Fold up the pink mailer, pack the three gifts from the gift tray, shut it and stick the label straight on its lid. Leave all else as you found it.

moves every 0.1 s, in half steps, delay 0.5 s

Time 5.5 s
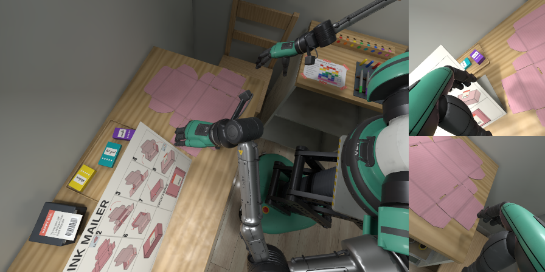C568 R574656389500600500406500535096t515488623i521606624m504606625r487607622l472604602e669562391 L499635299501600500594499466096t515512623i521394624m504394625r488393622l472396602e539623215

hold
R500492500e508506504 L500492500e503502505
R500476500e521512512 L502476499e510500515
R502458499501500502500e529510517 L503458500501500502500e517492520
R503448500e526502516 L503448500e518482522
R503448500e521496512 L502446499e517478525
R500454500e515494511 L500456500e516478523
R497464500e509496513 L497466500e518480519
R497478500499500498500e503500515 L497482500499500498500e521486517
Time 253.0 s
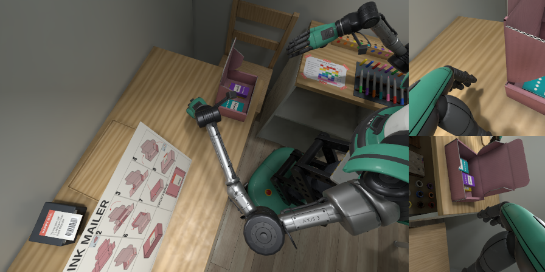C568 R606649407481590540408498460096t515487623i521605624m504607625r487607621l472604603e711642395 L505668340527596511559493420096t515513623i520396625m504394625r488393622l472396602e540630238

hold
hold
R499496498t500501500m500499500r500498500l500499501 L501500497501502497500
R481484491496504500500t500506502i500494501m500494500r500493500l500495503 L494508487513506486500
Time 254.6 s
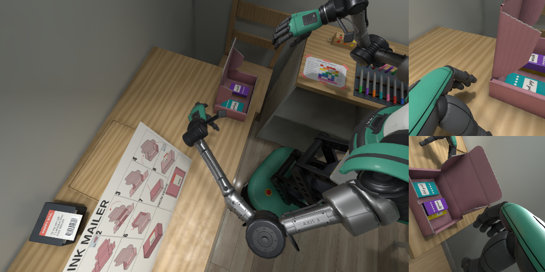C568 R576629395486596525402490483050t515515625i521580626m504579626r488577621l472580609e671641402 L510673339547585524544501410096t515513623i520396625m504394625r488393622l472396602e543635235

R405470451486526508500t500502500i500499500m500499500e438438477
R404494454484526509500i500502500e449446476
R410514458482526508500e452470464
R427522466485524506500
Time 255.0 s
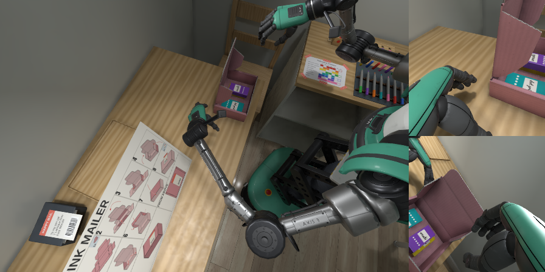C568 R557618385485597519401485500036t515520625i521571626m504571626r488572621l472573609e649632398 L510673339547585524544500410096t515513623i520396625m504394625r488393622l472396602e543635235

R446520475489518505500
R471514488
R490504498497502503500
hold
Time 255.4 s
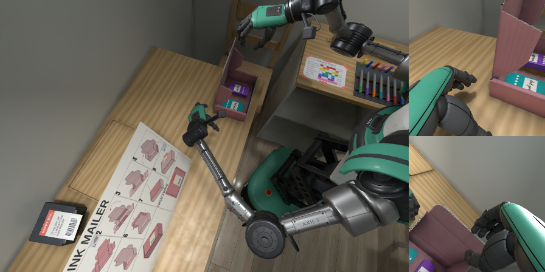C568 R537614375484598511404482520031t515524624i521569625m504570625r488571621l472573609e634620392 L510673339547585524544500410096t515513623i520396625m504394625r488393622l472396602e543635235

hold
R489520505498500494500 L508506518
R477540508496500491500 L516512537
R478552509497500493500 L519516550
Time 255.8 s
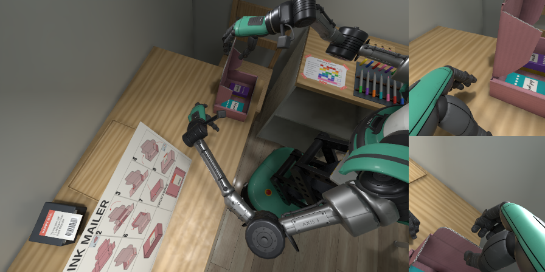C568 R527617370482598507407481531032t515523625i521570625m504570625r488571621l472573609e627618385 L510673339547585524544500410096t515513623i520396625m504394625r488393622l472396602e543634235

R488548507498500496500 L520514552
R496530502 L515510535
R502510499 L507500512500500500500
L502498499
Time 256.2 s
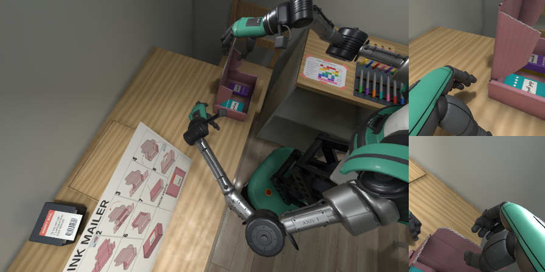C568 R526620371484599505407483532032t515523625i521570625m504570625r488571621l472573609e626619385 L511674341547585524544500410096t515513623i520396625m504394625r488393622l472396602e543635236

hold
hold
hold
Rt500506500i500496500m500495500r500496500l500495500 L514504512
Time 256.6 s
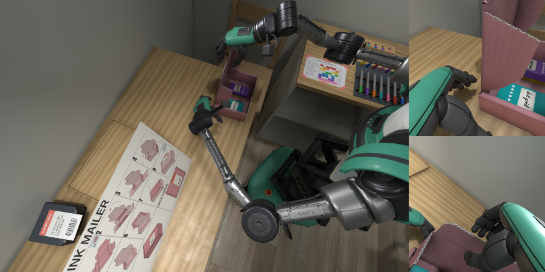C568 R523628372487599504406486532032t515523625i521570625m504570625r488571621l472573609e626622383 L514676350548585523544500410096t515513623i520396625m504394625r488393622l472396602e543638243

L528508519
Rm500495500r500496500l500495500 L533506512
Rt500505500i500496501m500495500r500496500l500495500 L528502499
Rt500504500m500495500r500496500l500494500 L517498495
Rt500504500i500495500m500494500r500496500l500494500
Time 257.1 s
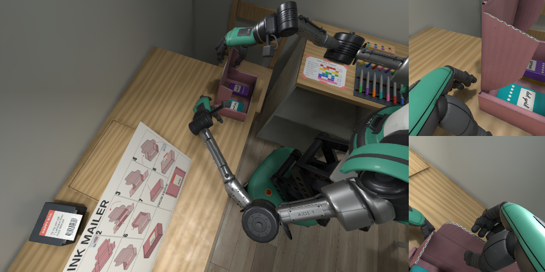C568 R523628372487599504406486532032t515523625i521570625m504570625r488571621l472573609e626622383 L515676349548585523544500410096t515513623i520396625m504394625r488393622l472396602e543638243

Rt500505500i500493500m500494500r500496500l500494500 Li501498500
Rt500505500i500493500m500494500r500496500l500494500
Rt500505500i500494500m500494500r500496500l500494500
Rt500505500i500493500m500494500r500496500l500494500
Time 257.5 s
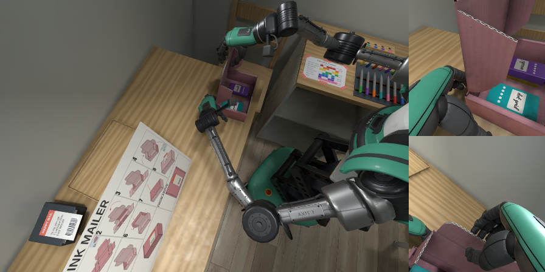C568 R524628372487599504406486532021t515529625i521566625m504564626r488566621l472567610e626622383 L520677352548585523544500410096t515513623i520396625m504394625r488393622l472395602e543639242

Rt499505500i500493500r500496500l500495500
Rt500505498i500496498m500498498r500494500l500495500
Rt502517493i499492496m500495497r500490500l500496500
Rt503528486i499488493m500493495l501497499
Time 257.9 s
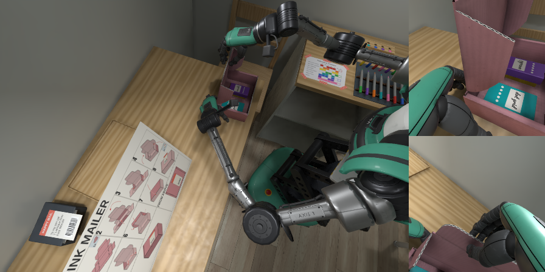C568 R523628372487599504406486532008t515535625i521559626m504557626r488561621l472560610e626622383 L521677351548585523544500410096t515513623i521394624m504394625r488393622l472395602e544639242

Rt504531485i499486493m501492496r501493498l501497499
Rm501492496l501497499
Ri498485493m501492496 Li500501501
hold
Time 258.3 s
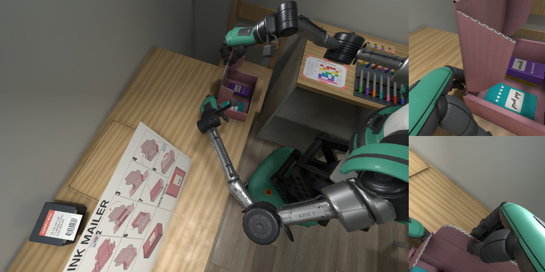C568 R524628372487599504406486532000t515538625i521552626m504553626r488556621l472554610e626622383 L521677351548585523544500410096t515513623i521394624m504394625r488393622l472395602e544639242

R500496500r500497498 Li500502501
L502500499
hold
hold
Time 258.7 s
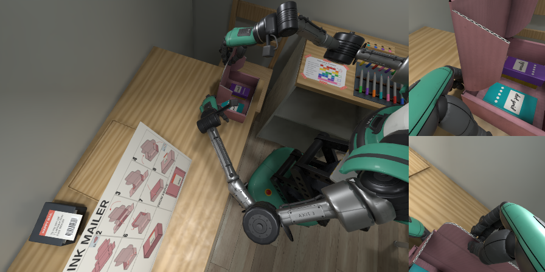C568 R523629372487599504406486532000t516540624i523552625m505552625r488551622l472551609e626622383 L521677351548585523544500410096t515513623i521393624m504394625r488393622l472395602e544639242

hold
R511502495509502520500
R525506492519502540500
R534512488522502551500
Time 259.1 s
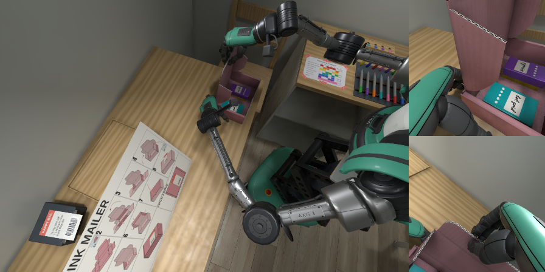C568 R523628372487599504406486532000t516540624i521553625m505552625r487550621l472550609e626622383 L521677351548585524544500410096t515513623i521394624m504394625r488393622l472395602e544639242

R534514488524502555500
R532520488524502555500
R529524492524502555500t502528486r501496498l502497499e574570510
R527528493524502555500e573570497
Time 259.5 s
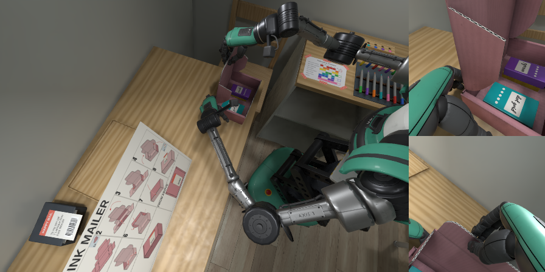C568 R524628372482598507407480532000t516540624i521553625m505552625r487550621l472550609e628624384 L521677351548585524544500410096t515513623i521394624m504394625r488393622l472395602e544639242

R524532496524502555500e568574482
R522538499523504558500e564574466
R518542501523504558500e553560466
R515544500524504555500e538542471 Li501503501
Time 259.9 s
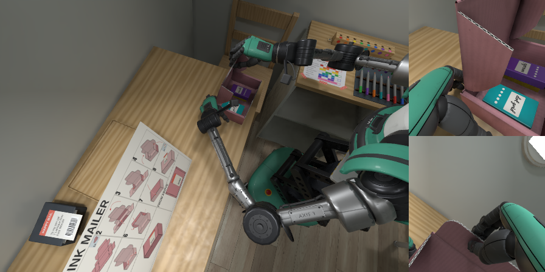C568 R529630369446581523423442524000t516541624i521553625m504552625r487551621l472552610e642640390 L521677351548585523544500410096t515513623i521394624m504394625r488393622l472395602e544639242

R512546502523504553500l502494498e518528475
R507548501520502552500e494514481
R504552500520502552500t501526487r501494497e472502481
R499552503518500547500
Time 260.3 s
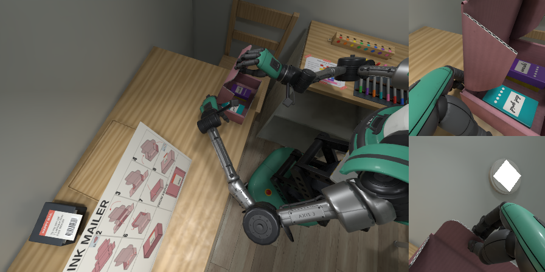C568 R534632367419548535453412510000t516541623i521554625m504552625r487552622l472554610e657654387 L521677351548585523544500410096t515513623i521393624m504394625r488393622l472395602e544639242

R495550504517500539500
R494536502509500522500 Li500502500
R498518501
R517510493494500492500r501496498l499500500
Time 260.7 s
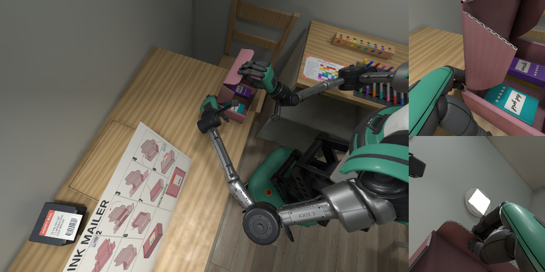C568 R537639366409507541489401494000t516541623i521554625m504553625r487552622l472552610e661660383 L521677351548585523544500410096t515513623i521394624m504394625r488393622l472395602e544639242

R539512483490500482500 Li499502501
R554512479490500476500 Li499505502
R558514477489500474500
R556514478490502476500 Li500506501
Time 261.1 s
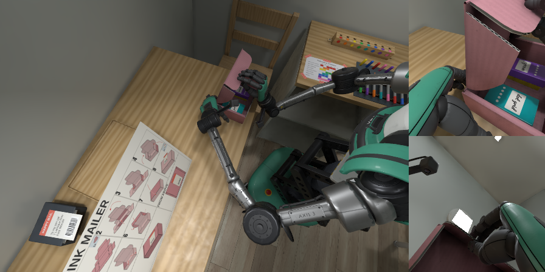C568 R537646366411477539516403481000t516541624i521554625m504553625r487551621l474548609e653659378 L521677351548585523544500410096t515513623i522395624m504394625r488393622l472395602e544639242

R550514481491502480500 Li500505501
R532508488494500485500 Li500505501
R512504497 Li500504501
Li500504501
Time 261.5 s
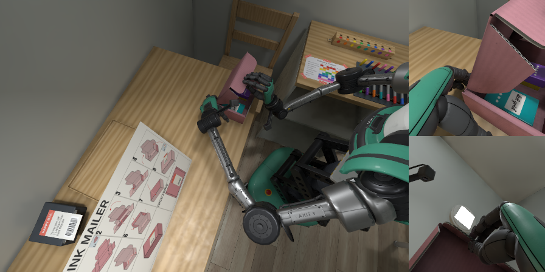C568 R544647362409487540508401486000t516540624i521553625m504553625r487551621l473548609e662662381 L521677351548585523544500410096t515513623i521396625m504394625r488393622l472395602e544639242

Li500504501
hold
Rt501523490i499488495m500493497r501497499
Rt500509497i500495498m500497499r500499500
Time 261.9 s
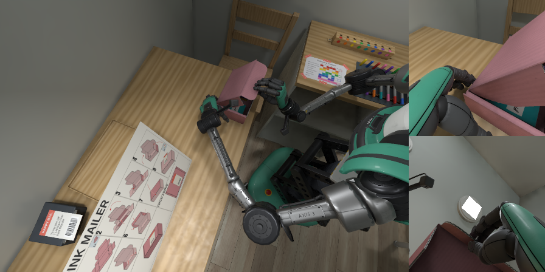C568 R554650358408503540493401492000t516540624i521553625m504552625r487551621l473548609e674664382 L521677351548585524544500410096t515513623i521401626m504394625r488393622l472395602e544639242

Rt500499500i500501500m500501500r500501500
Rt500499500l500502500
R500500500t500499500i500502500m500502500r500502500l500503500
Rt500498500i500502500m500502500r500503500l500503500
Rt500495500i500505500m500506500r500506500l500505500
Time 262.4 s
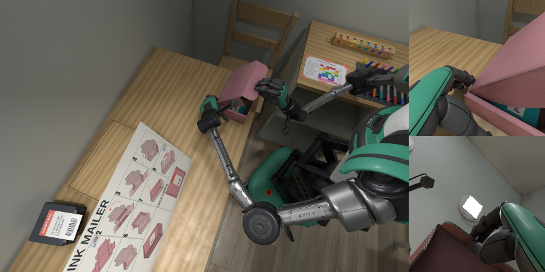C568 R554650358408503540493401492000t516540624i521553625m504552625r487551621l473548609e674664382 L521677351548585524544500410096t515513623i521403626m504394625r488393622l472395602e544639242

Rt499490500i500511500m500511500r500512500l499517501
Rt499485500i499517499m500515499r500516500l500518501
Rt499483500i499522497m500516499r500518500l500522500
Rt500487500i499518498m500512500r500515500l500514500 Li501501500
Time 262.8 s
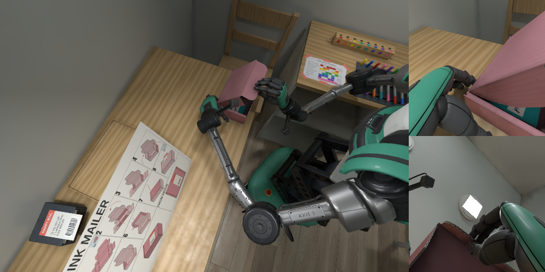C568 R554650358409504540493401492003t516538624i521556626m504555625r487553621l473550609e674664382 L521677351548585524544500410096t515513623i521403626m504394625r488393622l472395602e544639242

Rt500492500i500506500m500510500l500511499
Ri500498502m500504500
Rm500501500
Ri500497501
